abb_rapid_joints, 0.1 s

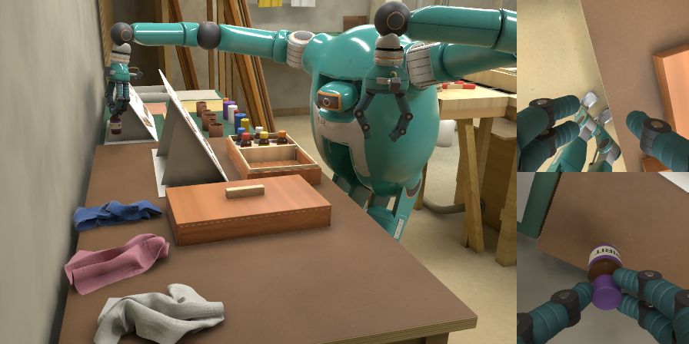R joints 91 78 -72 54 98 -81 -97, 597 -531 140, 21 0 -98, -7 100 -1, 14, tips 0 -15 146, 12 16 146, -12 17 147. L joints 102 99 -69 118 -69 94 0, 386 339 212, 1 -1 -100, 72 -70 1, 37, tips 0 28 146, 12 -26 147, -12 -26 147. Torso joints 455. Base. Camera 1265 959 502, -61 -71 -34, -76 65 0
T_ROB_R: MoveAbsJ [91.2,77.6,-71.8,53.7,98.3,-80.5,-97.3], vmax, fine, tool0;
T_ROB_R: g_MoveTo 14.3;
T_ROB_R: Set_thumb [0.0,-15.1,145.5];
T_ROB_R: Set_index [11.5,15.7,146.2];
T_ROB_R: Set_middle [-11.5,16.9,146.7];
T_ROB_L: MoveAbsJ [101.7,98.5,-69.1,118.2,-69.3,94.0,0.4], vmax, fine, tool0;
T_ROB_L: g_MoveTo 36.5;
T_ROB_L: Set_thumb [0.0,27.5,145.9];
T_ROB_L: Set_index [11.5,-26.1,146.6];
T_ROB_L: Set_middle [-11.5,-26.2,146.6];
Set_torso [454.7];
Set_base [0.0,0.0,0.0];

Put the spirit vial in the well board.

T_ROB_R: MoveAbsJ [95.5,78.3,-70.4,52.8,97.0,-86.1,-97.5], vmax, fine, tool0;
T_ROB_R: g_MoveTo 0.0;
T_ROB_R: Set_thumb [0.0,1.5,138.5];
T_ROB_R: Set_index [11.5,4.2,142.3];
T_ROB_R: Set_middle [-11.5,2.4,141.7];
T_ROB_L: g_MoveTo 37.0;
T_ROB_L: Set_index [11.5,-26.4,146.5];
T_ROB_L: Set_middle [-11.5,-26.4,146.5];
Set_base [-0.1,0.1,0.0];
